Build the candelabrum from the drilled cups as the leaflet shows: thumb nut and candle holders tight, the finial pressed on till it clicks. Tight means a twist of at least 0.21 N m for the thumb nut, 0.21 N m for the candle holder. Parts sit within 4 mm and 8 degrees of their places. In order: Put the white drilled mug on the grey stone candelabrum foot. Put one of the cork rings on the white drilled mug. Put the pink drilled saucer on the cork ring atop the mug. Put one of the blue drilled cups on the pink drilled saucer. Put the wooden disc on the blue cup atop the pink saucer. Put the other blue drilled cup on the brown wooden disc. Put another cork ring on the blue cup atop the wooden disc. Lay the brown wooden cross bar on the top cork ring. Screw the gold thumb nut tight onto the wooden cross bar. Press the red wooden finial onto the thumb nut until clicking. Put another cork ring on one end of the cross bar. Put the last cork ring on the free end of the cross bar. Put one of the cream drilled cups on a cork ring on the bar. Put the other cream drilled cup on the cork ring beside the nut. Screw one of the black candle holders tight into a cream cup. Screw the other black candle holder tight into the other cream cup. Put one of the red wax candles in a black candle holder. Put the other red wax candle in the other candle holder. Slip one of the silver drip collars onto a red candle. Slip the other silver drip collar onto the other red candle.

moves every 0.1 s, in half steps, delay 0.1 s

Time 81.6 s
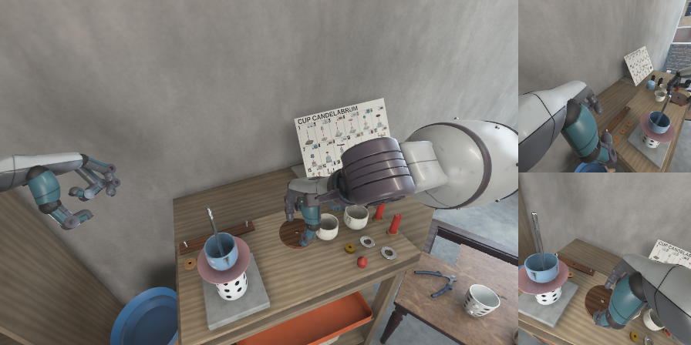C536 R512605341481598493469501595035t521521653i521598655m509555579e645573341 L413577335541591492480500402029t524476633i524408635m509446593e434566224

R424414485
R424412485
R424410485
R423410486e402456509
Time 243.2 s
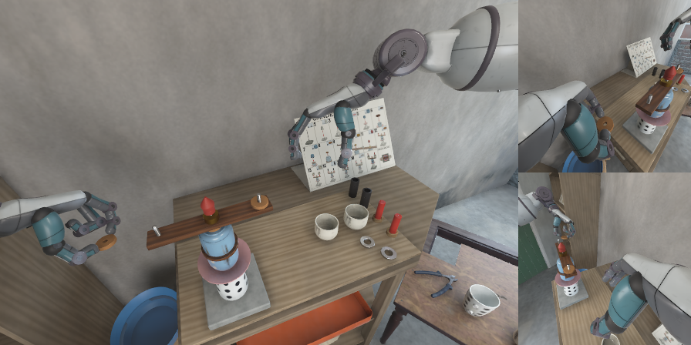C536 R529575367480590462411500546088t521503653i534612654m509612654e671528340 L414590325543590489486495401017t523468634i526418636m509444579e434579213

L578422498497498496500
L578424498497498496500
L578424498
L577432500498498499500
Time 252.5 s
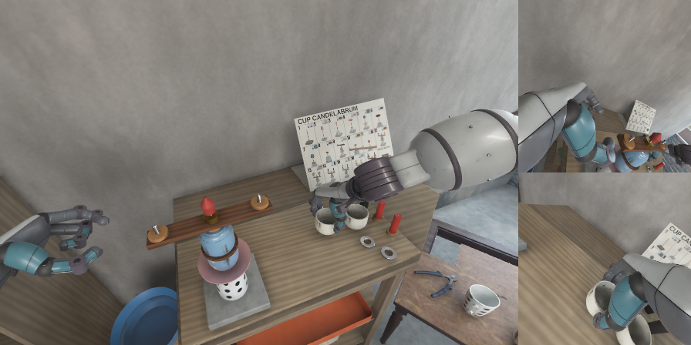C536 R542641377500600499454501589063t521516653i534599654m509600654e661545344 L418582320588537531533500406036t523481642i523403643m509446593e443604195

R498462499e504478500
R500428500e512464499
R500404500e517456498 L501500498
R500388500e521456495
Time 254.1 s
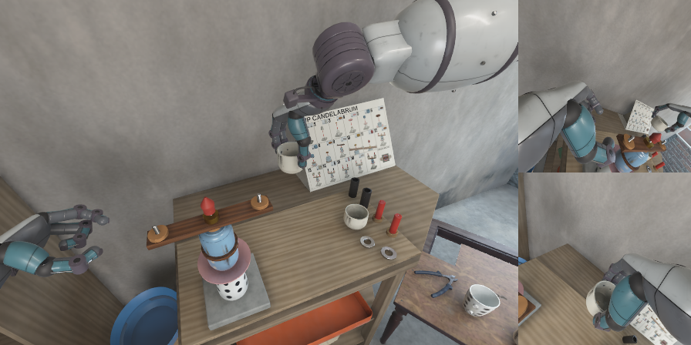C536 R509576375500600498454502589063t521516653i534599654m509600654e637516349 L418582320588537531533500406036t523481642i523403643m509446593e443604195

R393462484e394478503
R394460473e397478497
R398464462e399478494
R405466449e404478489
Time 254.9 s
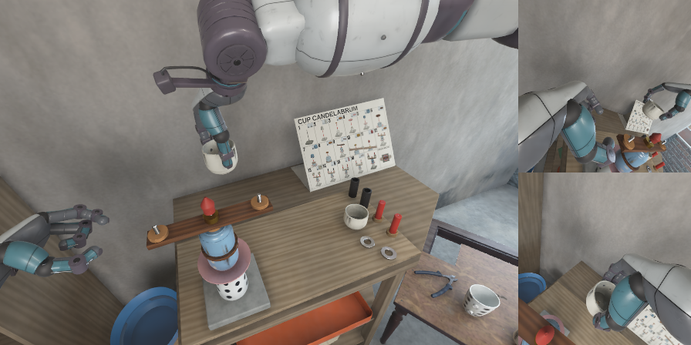C536 R472562359500600499454501589063t521516653i534599654m509600654e601508347 L418582320588537531533500406036t523481642i523403643m509446593e443604195

R428466414e419476473
R431470413e419476468
R429468412e417478465
R431466413e419476461
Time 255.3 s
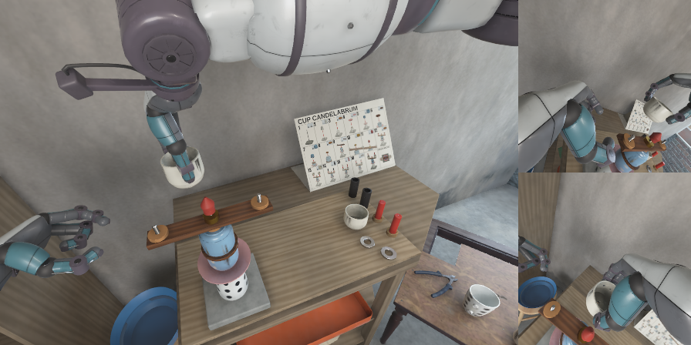C536 R457556342500600499454501589063t521516653i534599654m509600654e585504342 L418582320588537531533500406036t523481642i523403643m509446593e443604195

R433480417e421484460
R448518436e438504472
R465554459e458524485
R486574484e478536499
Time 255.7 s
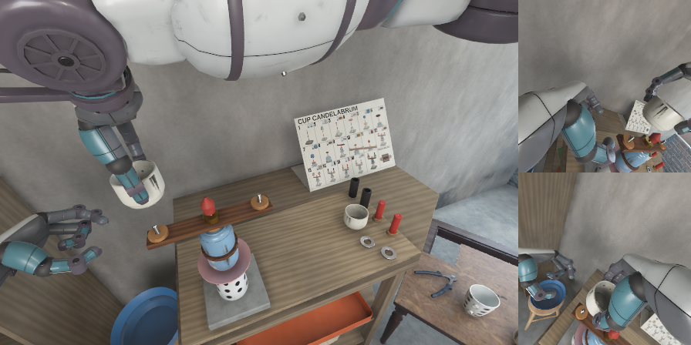C536 R444558326501600499454501589063t521516653i534599654m509600654e567503334 L418582320588537531533500406036t523481642i523403643m509446593e443604195

R495552497e492526502
R502524501
hold
hold
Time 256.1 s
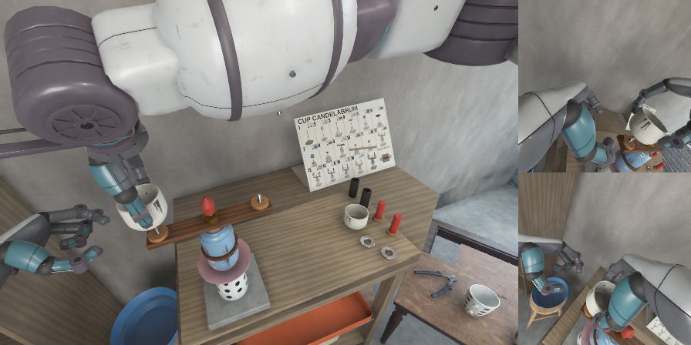C536 R443565326500600499454501589063t521516653i534599654m509600654e567506334 L418582321588537531533500406036t523481642i523403643m509446593e443604195

hold
R500504500
R500510500498500499500
R500516500
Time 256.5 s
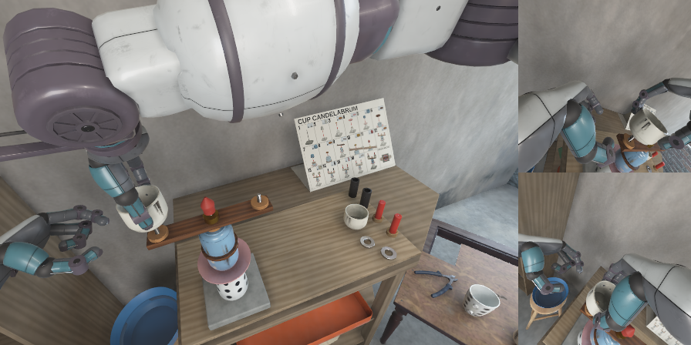C536 R443566325500600499454501589063t521516653i534599654m509600654e567507334 L418582320588537531533500406036t523481642i523403643m509446593e443604195

R500516500498500499500
R501512498
R501510498
hold
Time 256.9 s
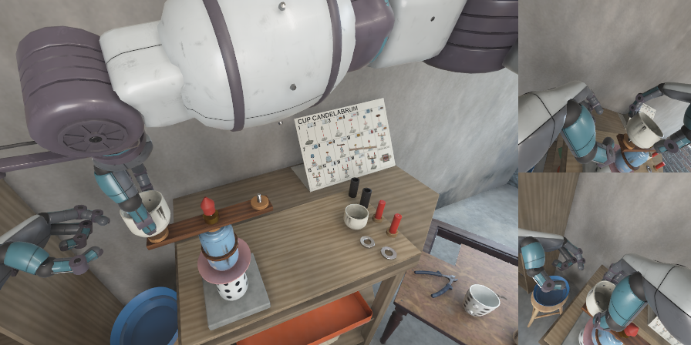C536 R443569325501600498454502589063t521516653i534599654m509600654e566508335 L418582320588537531533500406036t523481642i523403643m509446593e443604195

hold
hold
R500508500
R499516502
R499520502
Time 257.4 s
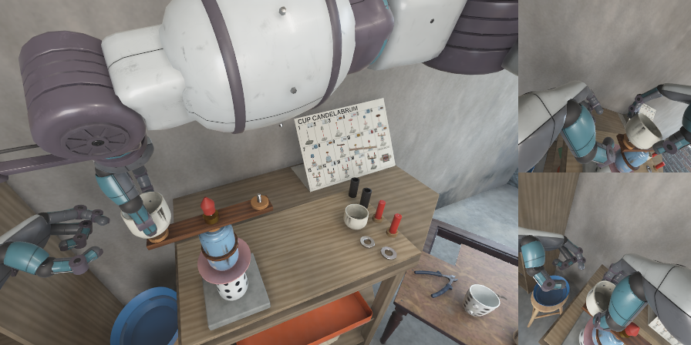C536 R443569325501600498454502589063t521516653i534599654m509600654e566509335 L418582320588537531533500406036t523481642i523403643m509446593e443604195

R498516499
hold
hold
R500500500
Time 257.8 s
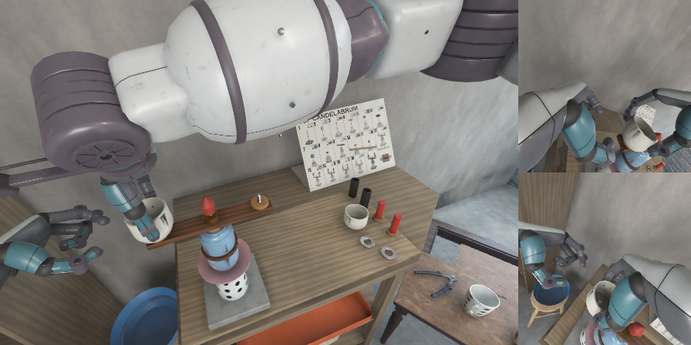C536 R443573325501600498454502589063t521516653i534599654m509600654e566511335 L418582320588537531533500406036t523481642i523403643m509446593e443604195

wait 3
Rt501511499i500494499m500495499
Rt500501500i500500501m500499500
Rt500499500i500501500m500501500
hold
R500502500t500499500i500501500m500501500
R500498500i500501500m500501500
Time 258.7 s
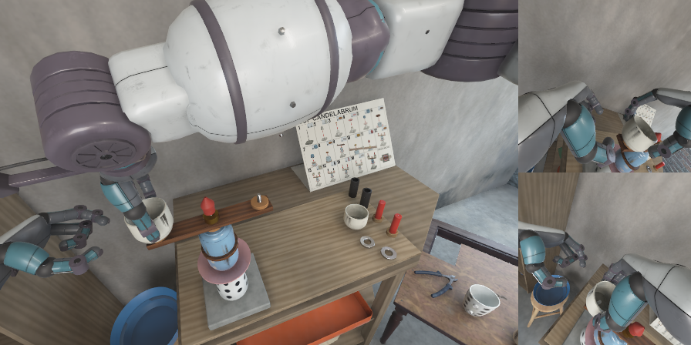C536 R443573325501600498454502589067t521513653i534601655m509602654e566511335 L418582320588537531533500406036t523481642i523403643m509446593e443604195

R500486500t500495500i500505500m500505500e501486498
R499468502t501492500i500508500m500509500e502478496
R499438502t501491500i500510500m500510500e503466495
R507422504m500506500e509460496
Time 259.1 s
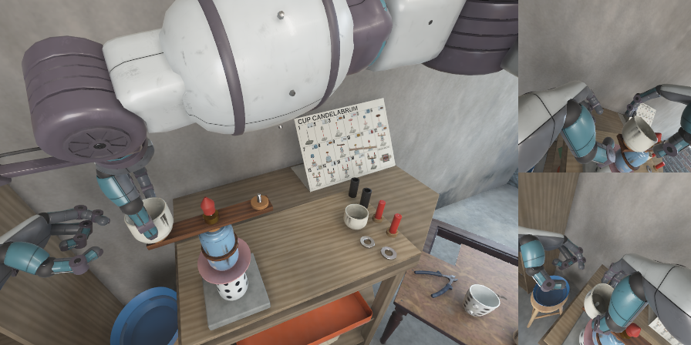C536 R443567326501600498454502589082t521506653i534609655m509610654e566507334 L418582320588537531533500406036t523481642i523403643m509446593e443604195

R534440516e537470511
R568480529t500499500e566488529
R590516543e587506542
R595534546e593518543
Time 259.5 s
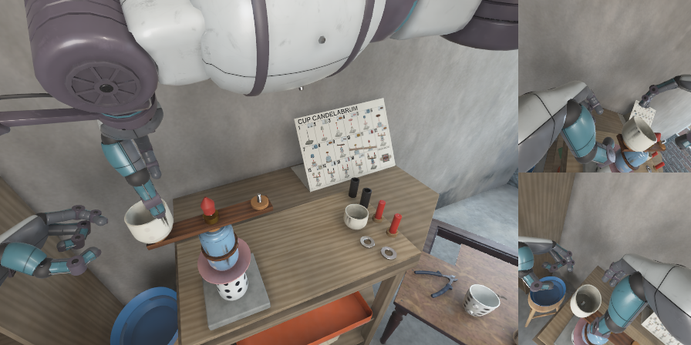C536 R452559329501600499454501589088t521503653i534612655m509612654e573503337 L418582320588537531533500406036t523481642i523403643m509446593e443604195

R595540546e595522539
R594538541e596518533
R595542539e595522530
R595542539e597524527
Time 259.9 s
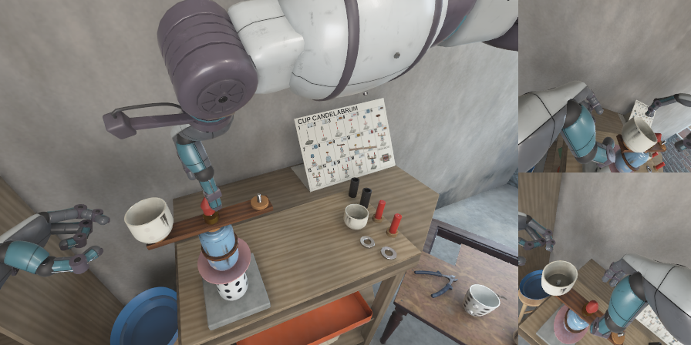C536 R472568338500600499454501589088t521503653i534612655m509612654e593507345 L418582320588537531533500406036t523481642i523403643m509446593e443604195

R595540544e598524520
R594540545e598522516
R595540544e598524511
R594542541e600526508
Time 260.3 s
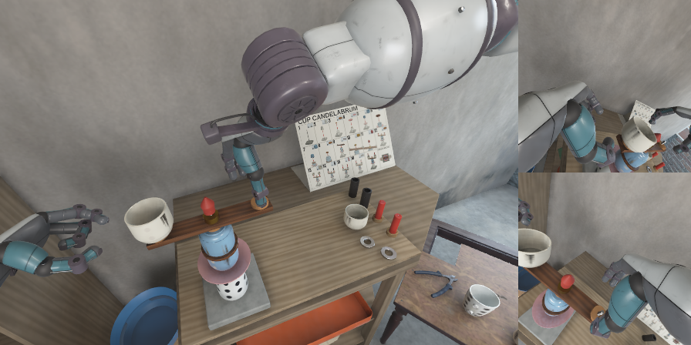C536 R493577347501600498454502589088t521503653i534612655m509612654e618513350 L418582320588537531533500406036t523481642i523403643m509446593e443604195

R594538541500500500500e601524502
R594540541e601524497
R596546542e599528494
R592544544e599526489
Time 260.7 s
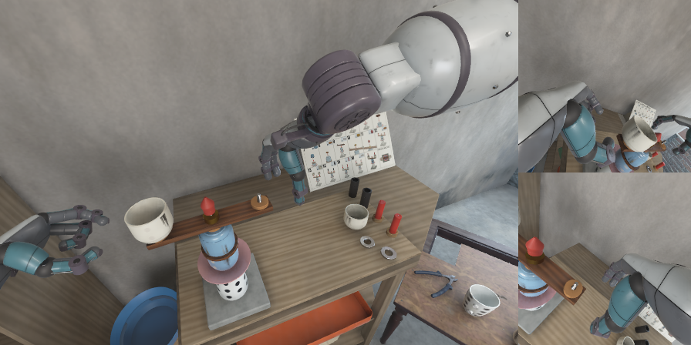C536 R513585355500600499454501589088t521503653i534612655m509612654e639518349 L418582320588537531533500406036t523481642i523403643m509446593e443604195

R590546543e594526485
R588550543e589528482
R587554542e586530480
R584558542e583528476
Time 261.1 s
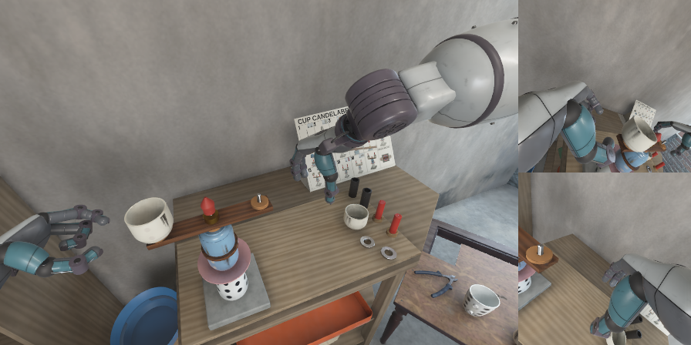C536 R531595364500600499454501589088t521503653i534612655m509612654e658524345 L418582320588537531533500406036t523481642i523403643m509446593e443604195

R581562543e577528475
R578564544502500501500e569526473
R577570543
R574568544
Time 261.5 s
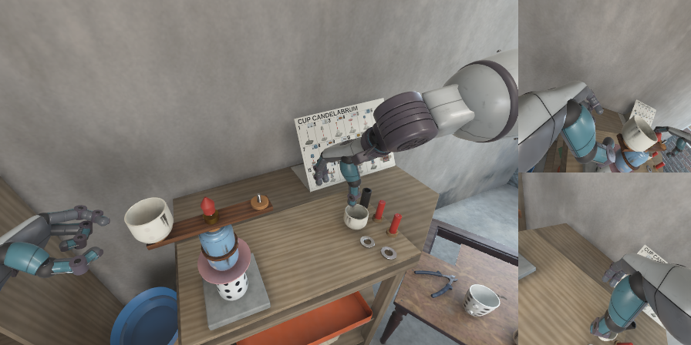C536 R545607372500600499454501589088t521503653i534612655m509612654e669528341 L418582320588537531533500406036t523481642i523403643m509446593e443604195

R575570542
R575572542
R571566540e544514476
R568564538
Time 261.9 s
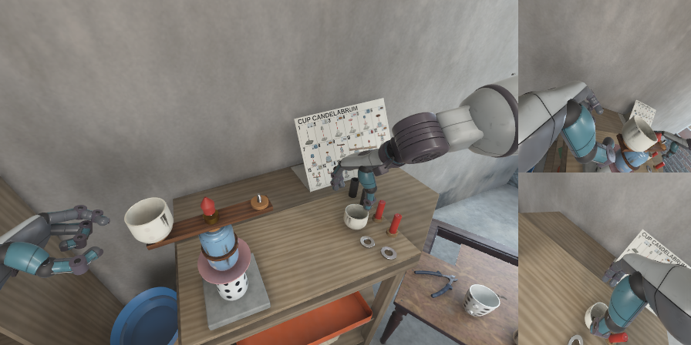C536 R562623381500600499454501589088t521503653i534612655m509612654e683534334 L418582320588537531533500406036t523481642i523403643m509446593e443604195

R552550530
R534532521
R517514511
hold
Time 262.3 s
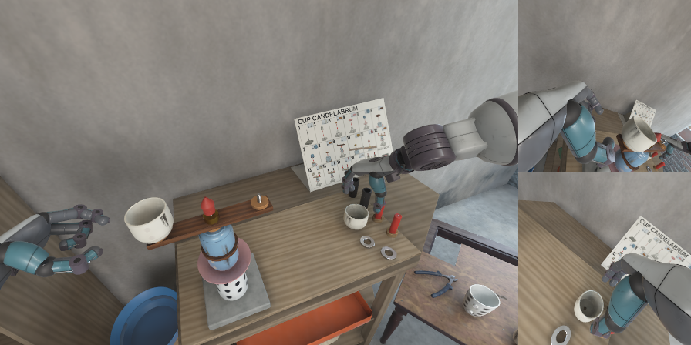C536 R571630386500600499454501589088t521503653i534612655m509612654e687536332 L418582320588537531533500406036t523481642i523403643m509446593e443604195

hold
hold
R493514496
R489530494
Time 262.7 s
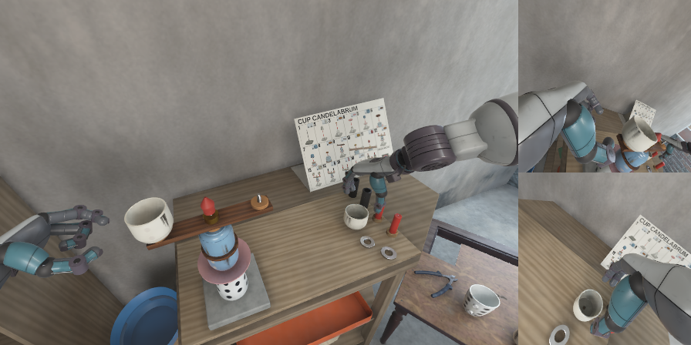C536 R570630386500600499454501589088t521503653i534612655m509612654e687536332 L418582320588537531533500406036t523481642i523403643m509446593e443604195

R488548493
R491556495
R496560495e478516511
R499554497
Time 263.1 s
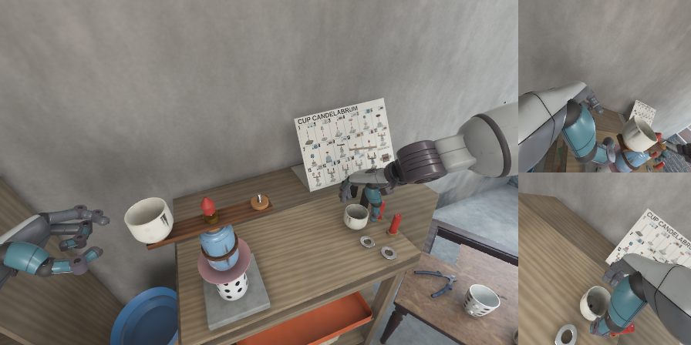C536 R568640385500600499454501589088t521503653i534612655m509612654e683539334 L418582320588537531533500406036t523481642i523403643m509446593e443604195

R500538500
R501526498
R500512500
hold
